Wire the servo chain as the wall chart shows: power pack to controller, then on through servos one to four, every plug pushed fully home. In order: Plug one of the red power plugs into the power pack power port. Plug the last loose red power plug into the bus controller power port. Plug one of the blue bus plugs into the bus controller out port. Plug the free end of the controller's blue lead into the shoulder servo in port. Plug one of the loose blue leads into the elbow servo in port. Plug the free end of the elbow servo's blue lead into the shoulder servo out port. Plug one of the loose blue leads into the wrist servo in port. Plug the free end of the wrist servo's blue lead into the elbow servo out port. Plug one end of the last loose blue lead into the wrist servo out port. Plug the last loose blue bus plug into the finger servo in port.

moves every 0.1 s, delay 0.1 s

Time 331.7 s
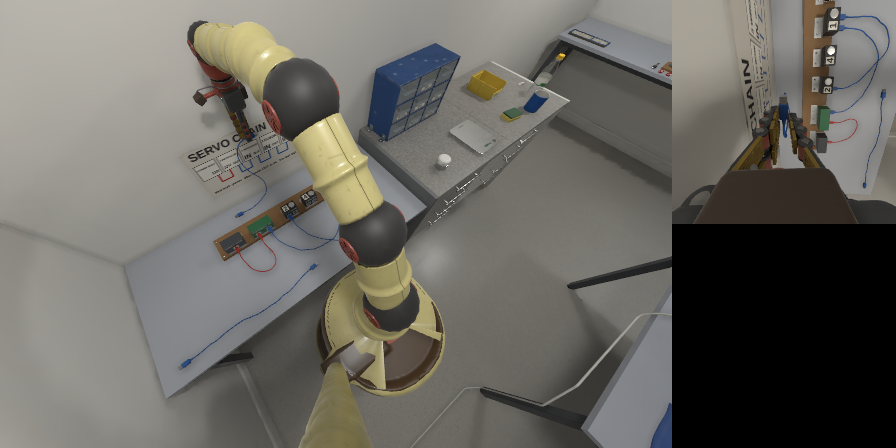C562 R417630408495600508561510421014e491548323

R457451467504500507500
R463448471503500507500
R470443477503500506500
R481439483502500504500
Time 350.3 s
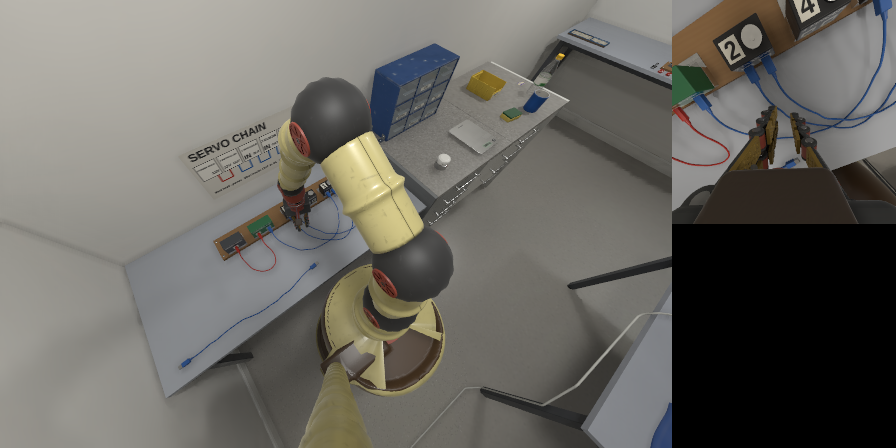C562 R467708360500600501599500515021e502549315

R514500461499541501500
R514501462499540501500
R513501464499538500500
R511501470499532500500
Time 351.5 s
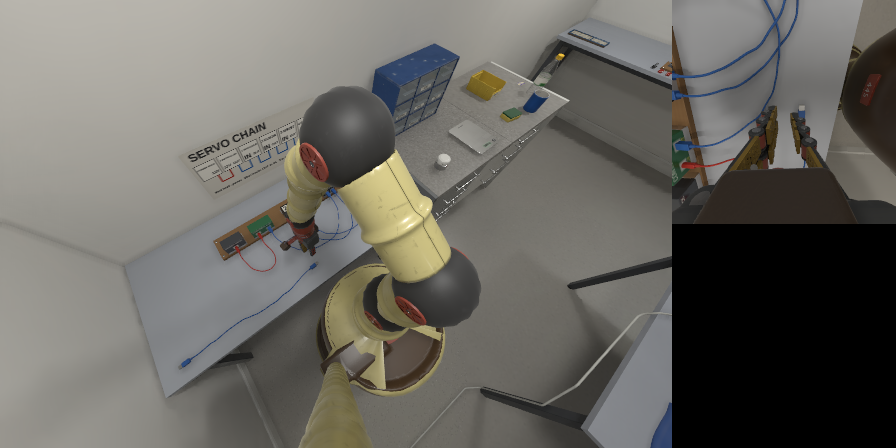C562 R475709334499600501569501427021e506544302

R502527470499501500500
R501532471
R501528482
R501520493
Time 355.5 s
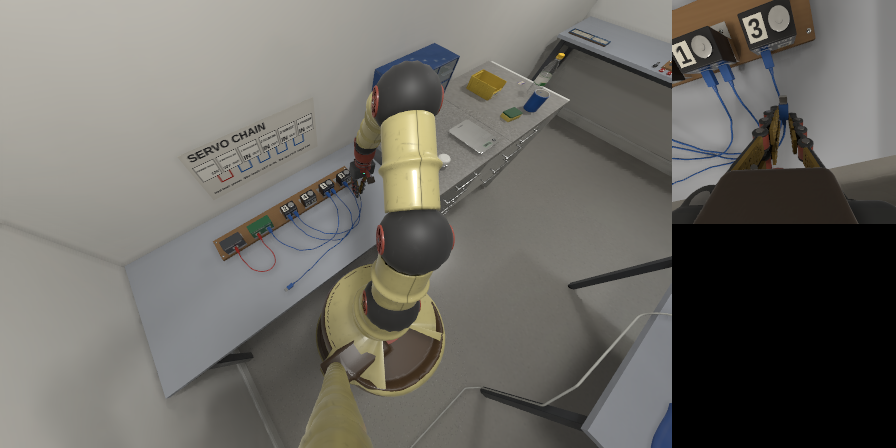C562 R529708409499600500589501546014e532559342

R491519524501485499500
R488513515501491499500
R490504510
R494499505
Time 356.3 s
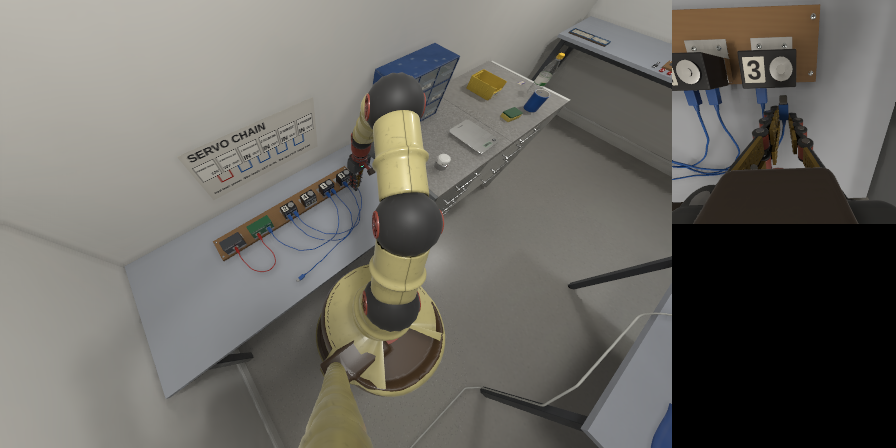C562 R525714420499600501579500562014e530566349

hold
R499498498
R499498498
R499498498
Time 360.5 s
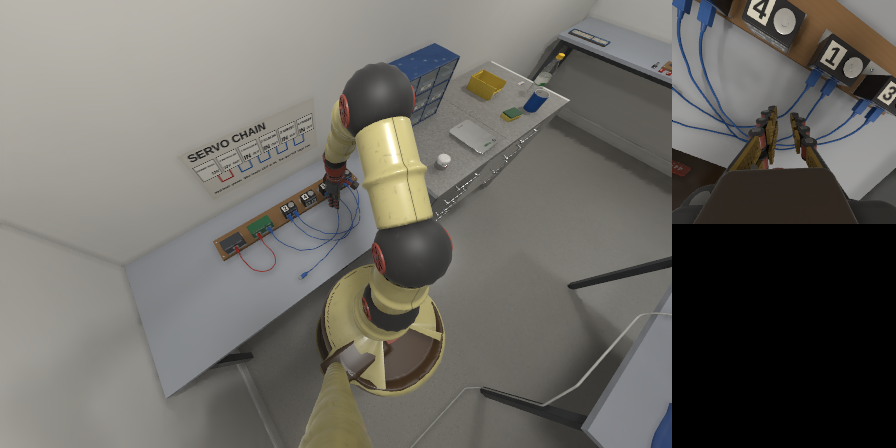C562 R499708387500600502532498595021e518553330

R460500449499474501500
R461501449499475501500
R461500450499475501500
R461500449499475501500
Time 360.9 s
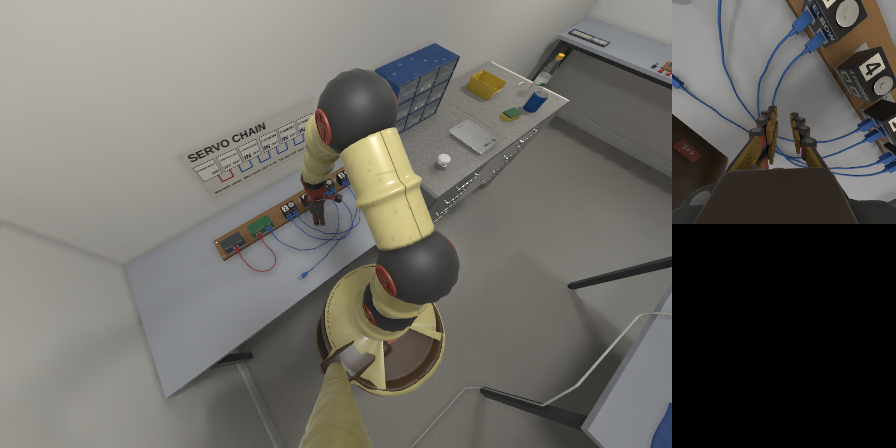C562 R482708366500600502495498600021e510549319

R461500449499475501500
R461500449499475501500
R463499452499476501500
R467499458499478501500
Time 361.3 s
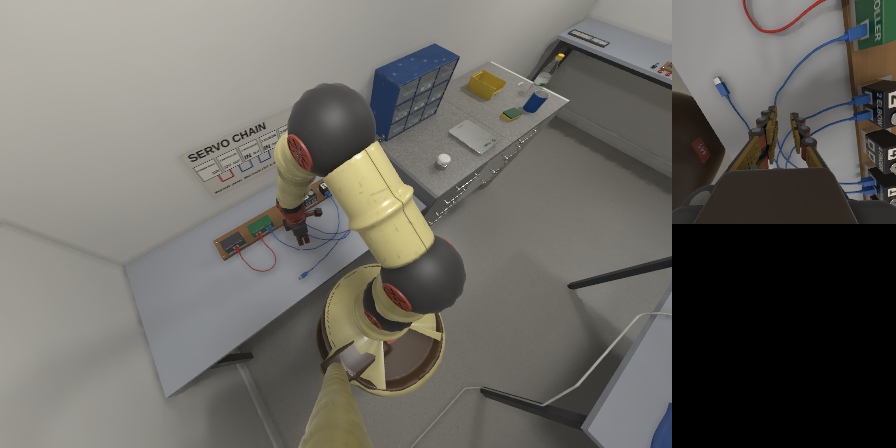C562 R464708341500600502455498589021e500547305

R475499467498483501500
R485500478498490501500
R493499489499495501500
R498499496499498501500
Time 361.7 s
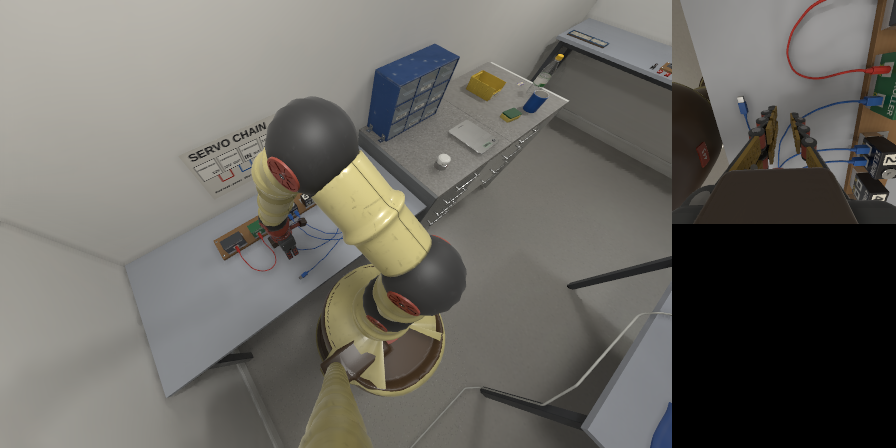C562 R456709331500600502440499580021e497547301

hold
hold
hold
R501498500
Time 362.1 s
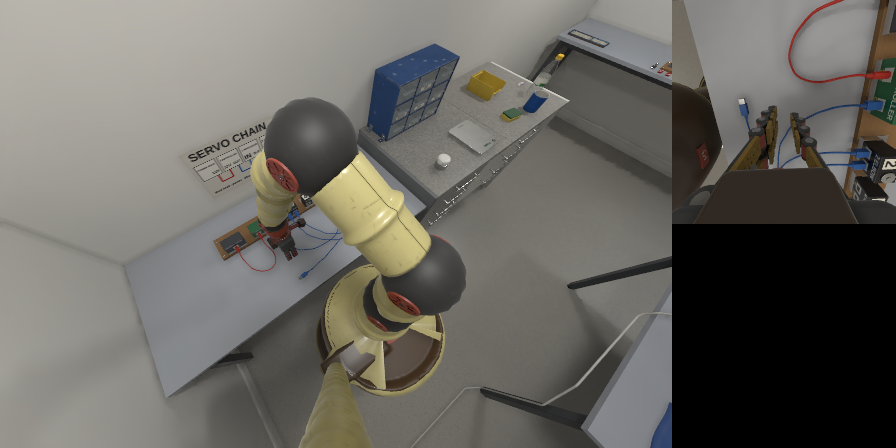C562 R456709331499600501439499580021e496547301

hold
R502498501
R503498501
hold
hold
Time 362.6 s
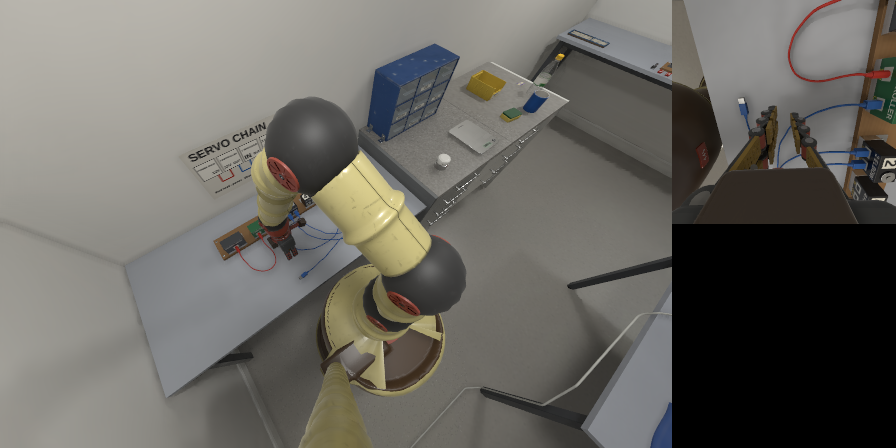C562 R456709331499600501439499580021e497547301

hold
R508503492500499500511
R516509484500498500500
R527515474500496500500
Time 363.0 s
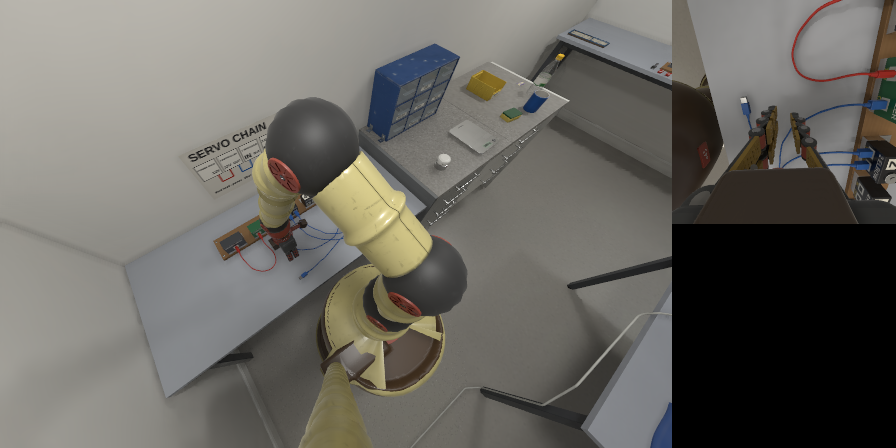C562 R458710329500600500439499579021e497547301

R532519469499495500500
R530523471499496500500
R522526479500497500500
R512522489
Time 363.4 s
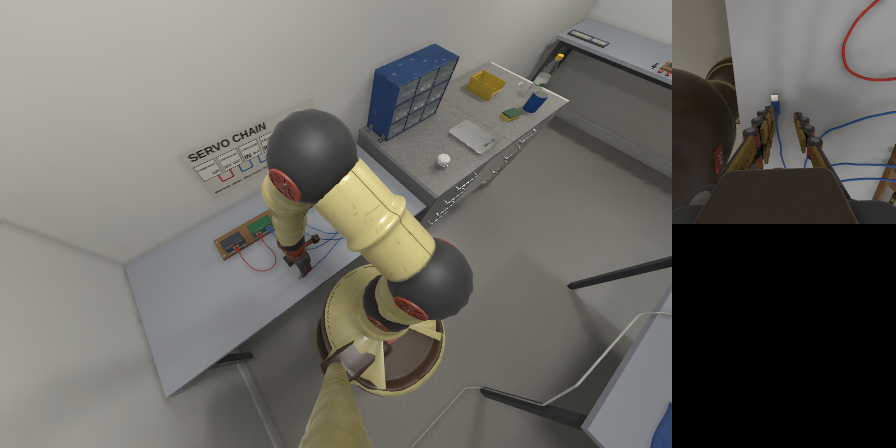C562 R469719318500600500434500575032e496549300

R505515496
R501507499
hold
hold
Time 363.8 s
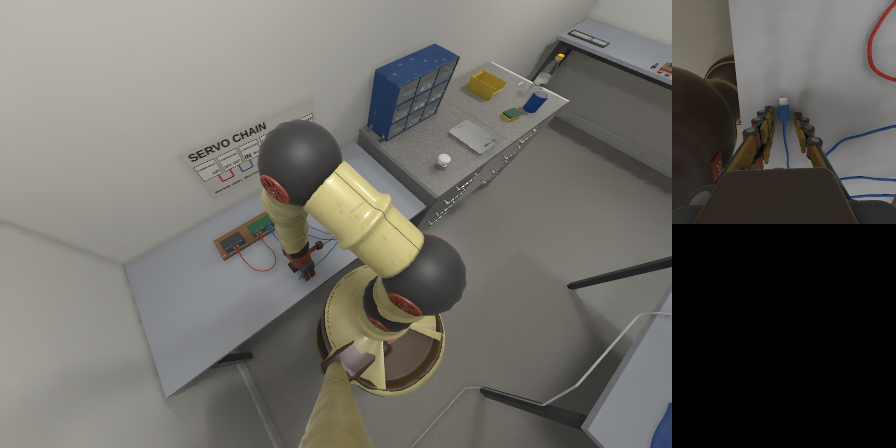C562 R472726316500600500433500575032e492554302

hold
hold
R501498500500500500468
hold
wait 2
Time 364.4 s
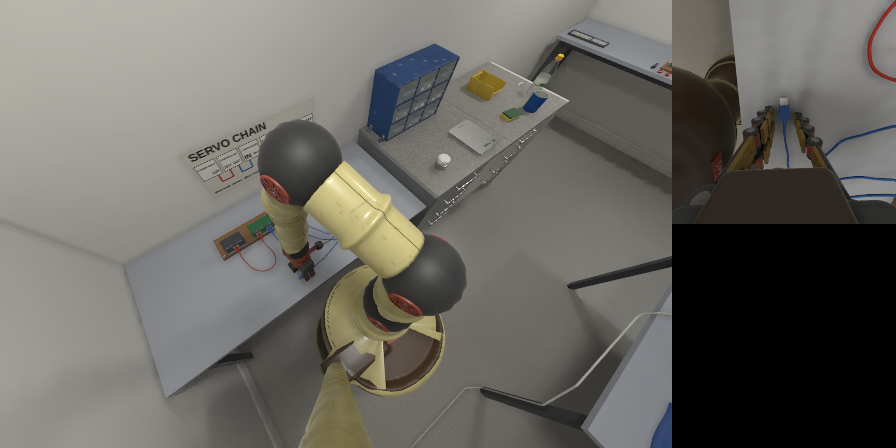C562 R472726316500600500433500575032e492554302

hold
hold
hold
hold
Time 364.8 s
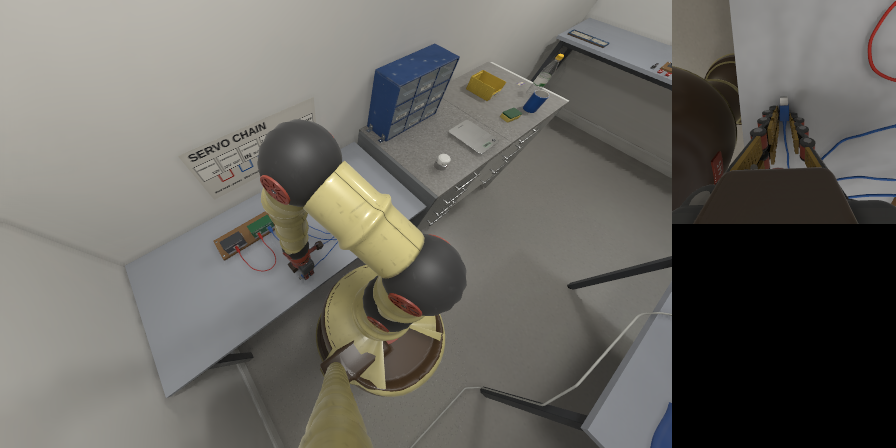C562 R471726316500600500433500575015e492554302

hold
hold
R502493500500503500500
R502482501500509500500
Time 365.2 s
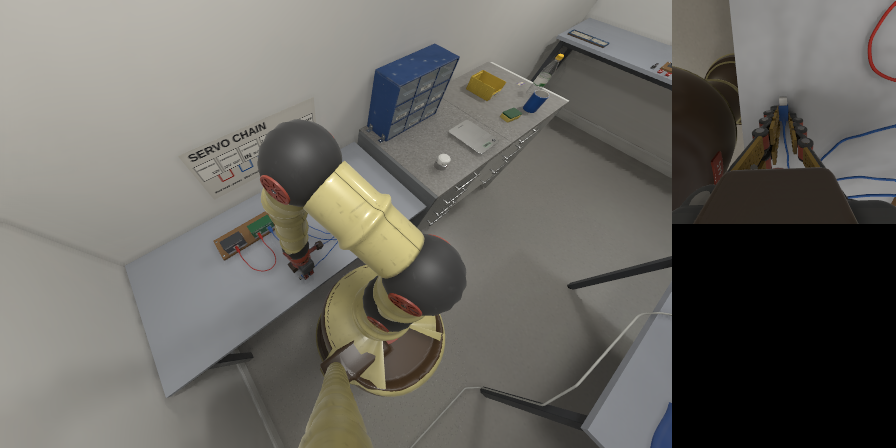C562 R471726316500600500433500575014e492554302

R503472509500519500500
R506465521500529500500
R509469537500535500500
R512480552499537500500
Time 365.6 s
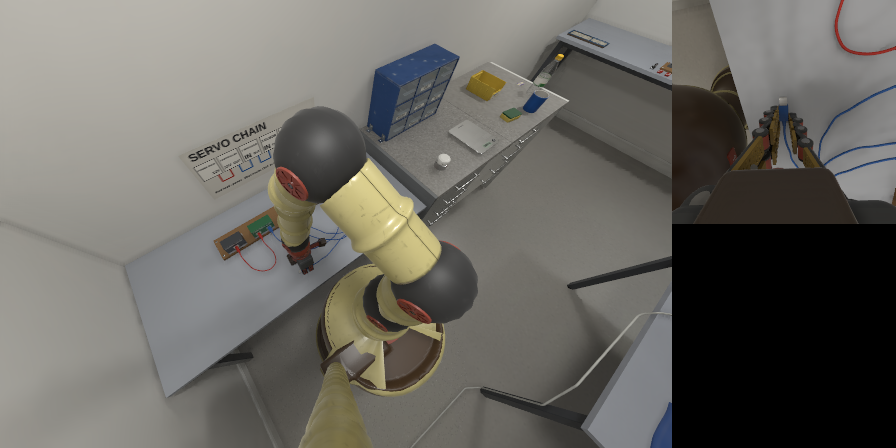C562 R473715320499600500455499589014e501547299

R514489562500537499500
R514492566501537499500
R515492564501537499500
R516491563501536499500
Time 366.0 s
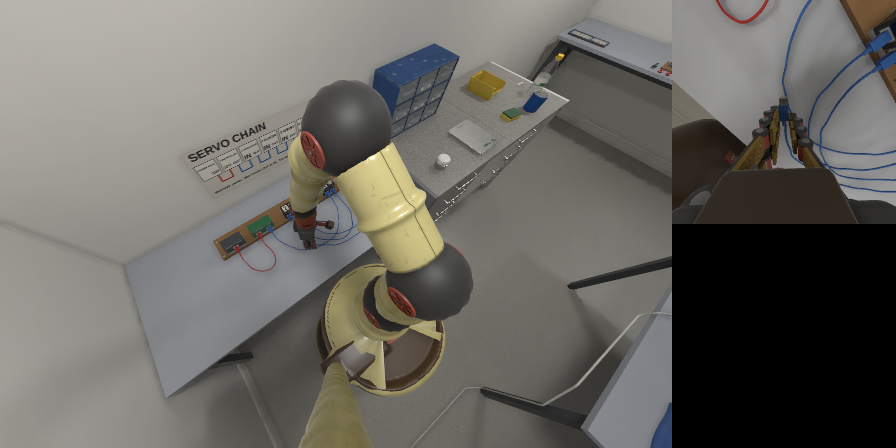C562 R477709345499600499508501600014e507546308

R514494562501536499500
R511499559501536499500
R504508550501533499500
R494518537501527499500
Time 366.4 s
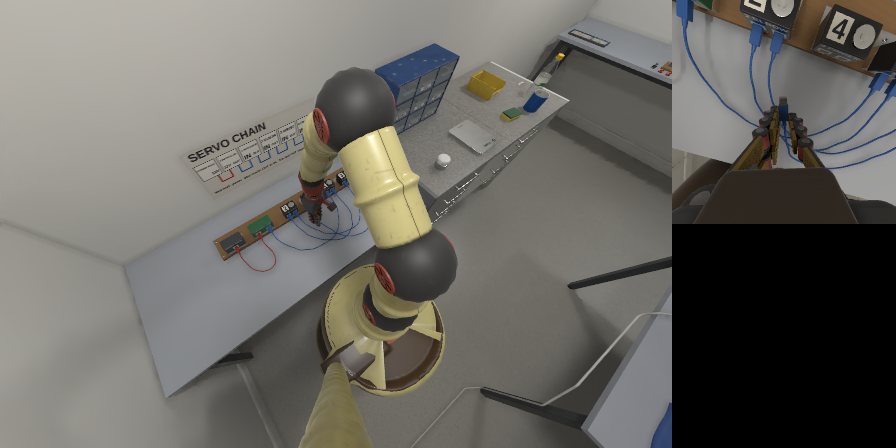C562 R482707371499600499558502581014e509550321

R489519524501518499500
R489510516
R492501510501502500500
R497498504501501501500
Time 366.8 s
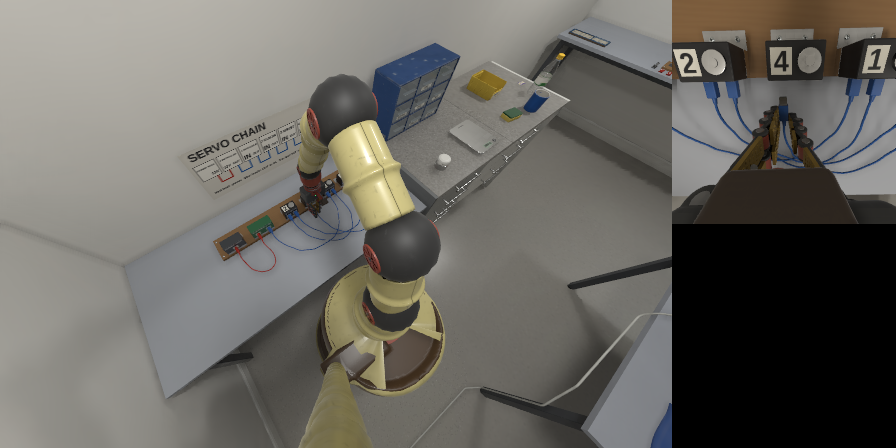C562 R479714382500600499578500562014e506557330

hold
hold
hold
hold
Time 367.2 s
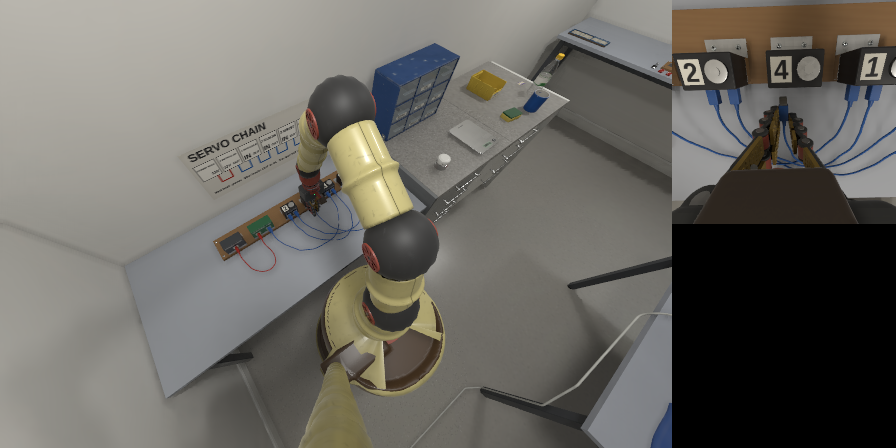C562 R478714384499600500579501562014e505558331

hold
R500500499
hold
hold
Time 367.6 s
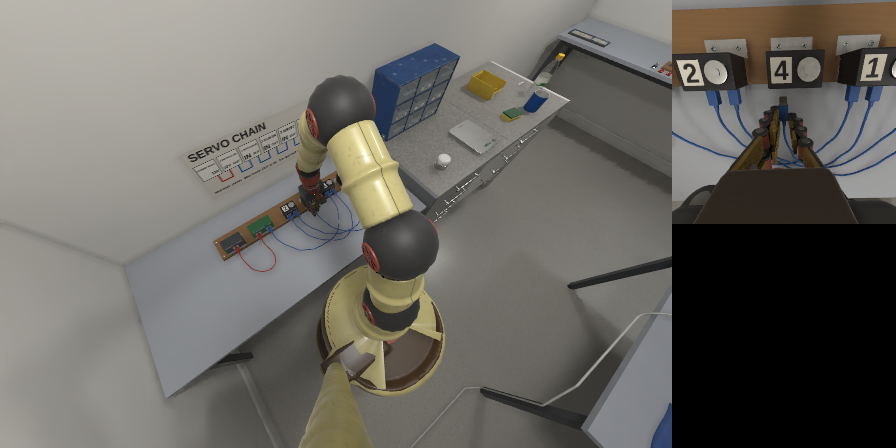C562 R477714384500600500579501562014e505558331

hold
R498498503
R496497506501500500500
R495498507
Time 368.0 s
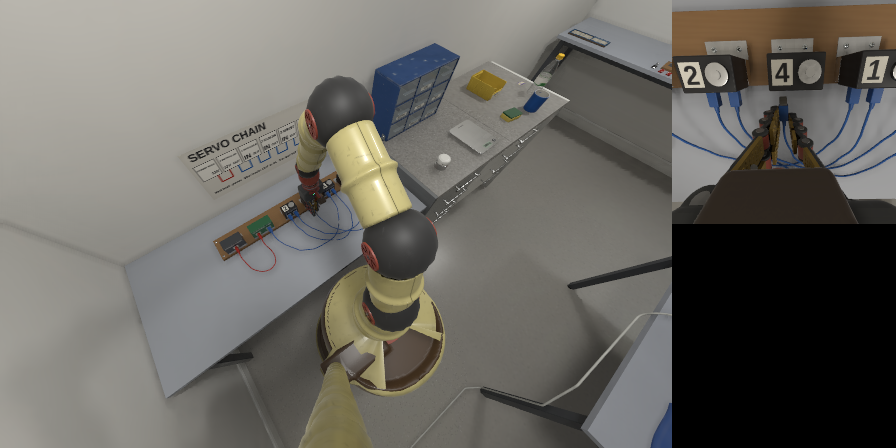C562 R477714385500600500579500562014e505558332

R496498506
R497498505
R497498505
R496498506
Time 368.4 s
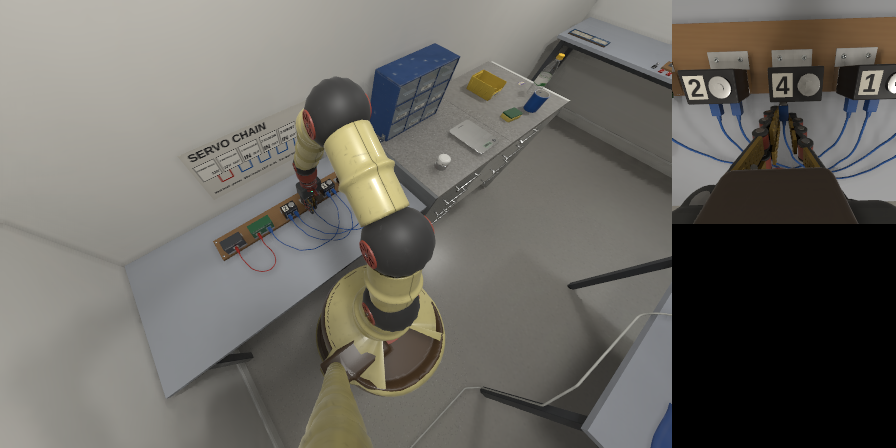C562 R475714387500600500579500562014e504559332

R495497507
R494496509
R493495510
R493495510
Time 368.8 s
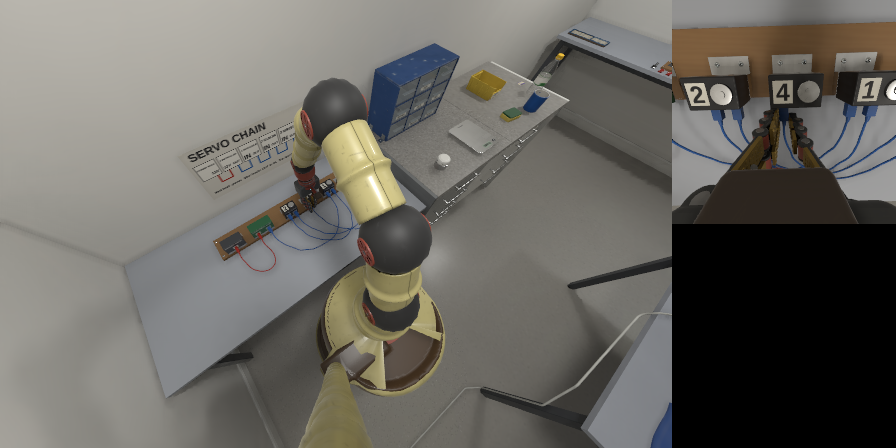C562 R473714390501600499579500562014e502560335

R496495506
R498497503
R501498500
R501498499
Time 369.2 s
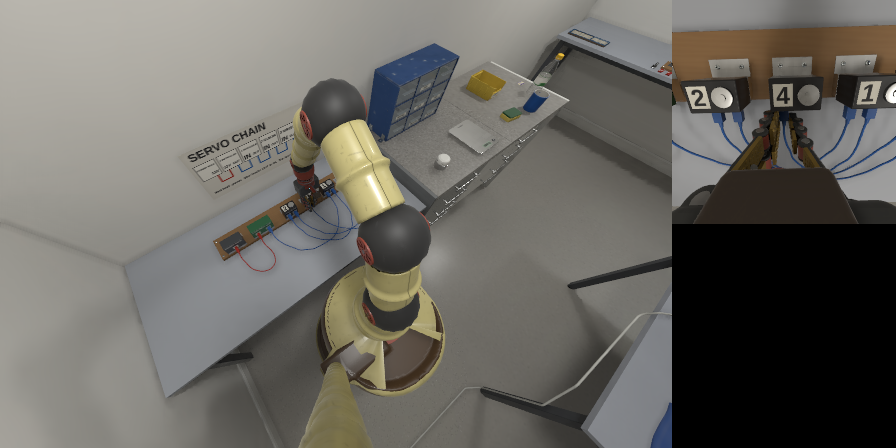C562 R473714390500600499579500562014e502561335

R501498499
hold
hold
R501498499500500500518
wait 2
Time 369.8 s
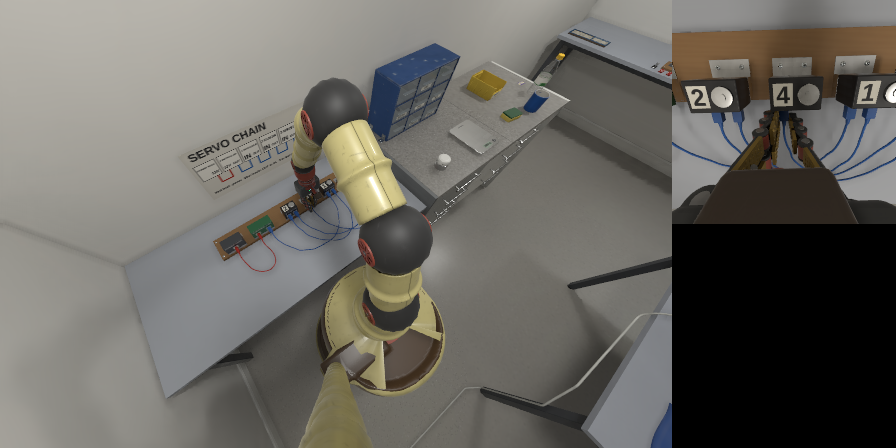C562 R473714389500600500579500562014e503560334

hold
hold
hold
hold
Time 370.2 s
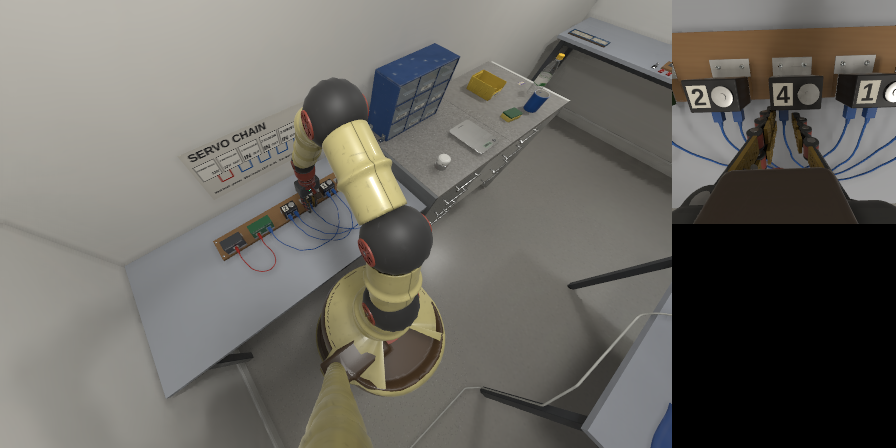C562 R473714389500600500579500562029e503560334

hold
R503492497
R506482493
R507466488
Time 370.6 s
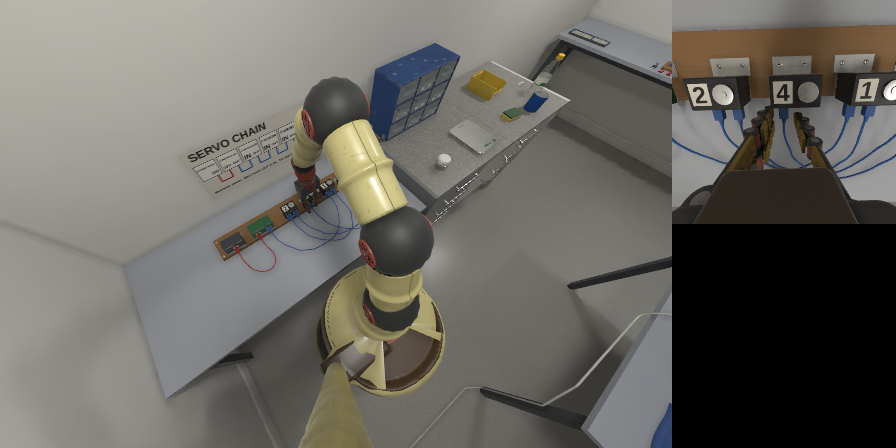C562 R474711388500600500579500562032e504557331

R505452485
R500441486
R493437489
R489439492499501500500
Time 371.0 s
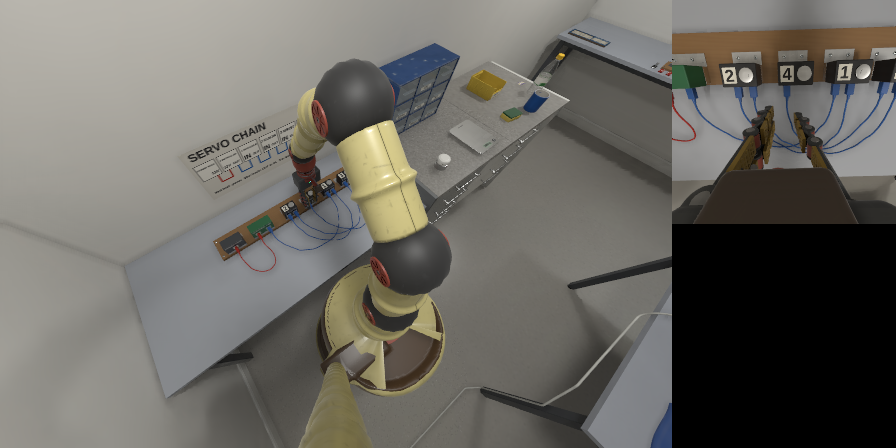C562 R474691383499600501579500562032e509547321

R489444493
R491455494499501500500
R494469496
R498483498
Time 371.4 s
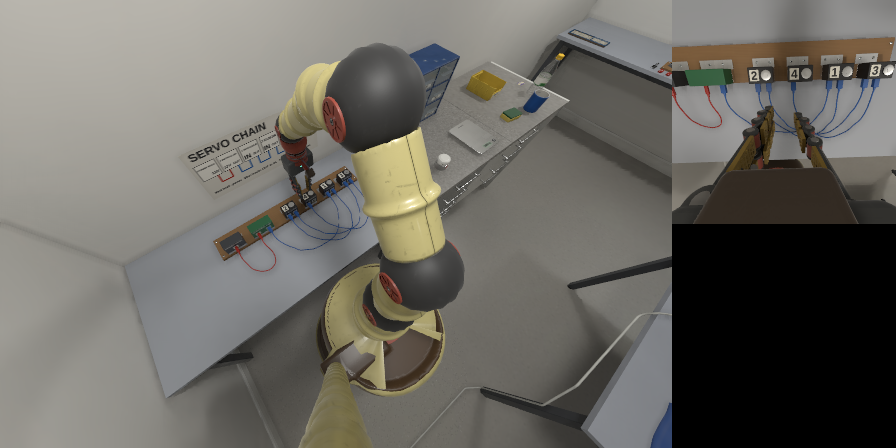C562 R470670381499600501579500561032e514538308

hold
hold
R501499499
R501498499
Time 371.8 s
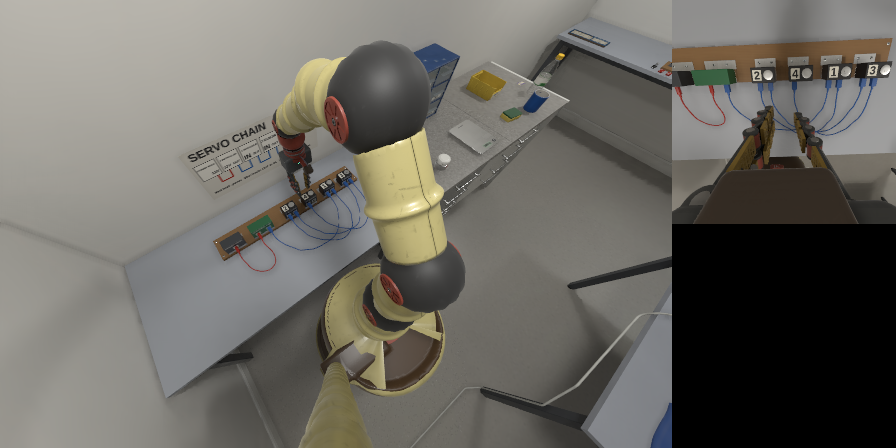C562 R469667380499600500579500561032e514537306

hold
hold
R502498499
hold
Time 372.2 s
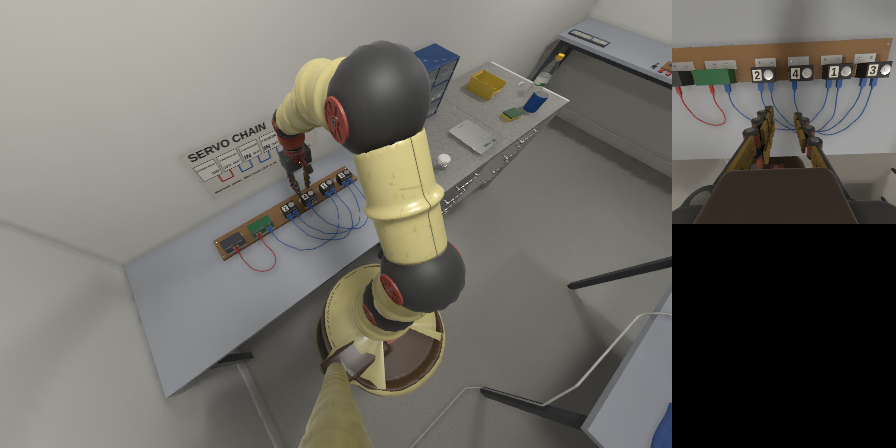C562 R469667380499600500579500561032e514537306

hold
hold
hold
hold
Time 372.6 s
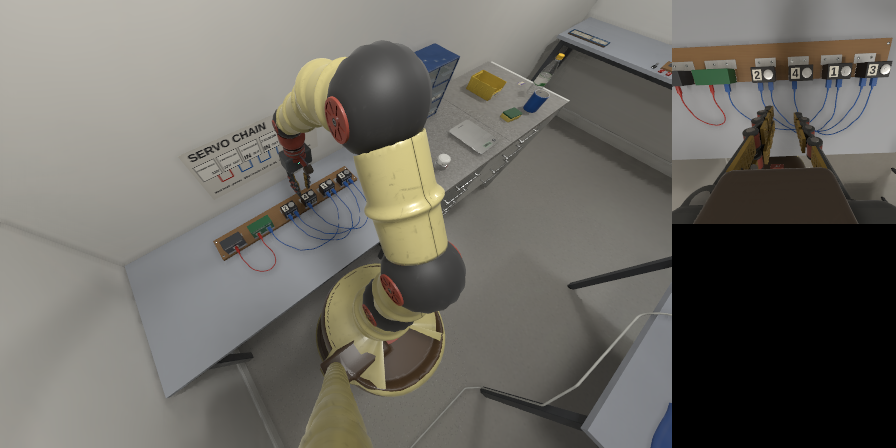C562 R469667380499600500579500561032e514537306

done
